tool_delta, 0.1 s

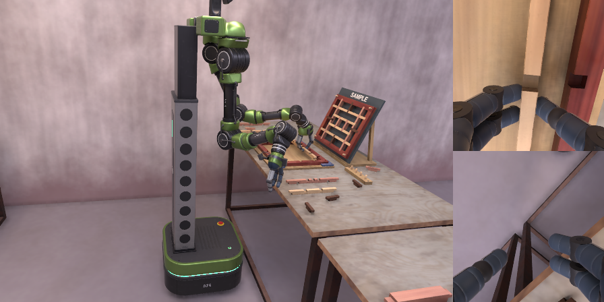R 230 604 1243, 0 100 0, 50 0 86, 39, tips 0 -29 145, 12 27 147, -12 27 147. L 502 637 1845, 6 100 4, 97 -7 23, 9, tips 0 13 145, 12 -13 147, -12 -13 146. Base. Camera 677, 2 34 94, 100 -5 0

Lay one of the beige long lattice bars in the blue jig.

R500500500500500500501t500500500i500500500m500500500 L500499505500500500491t500486495i500512496m500511495 B500500500
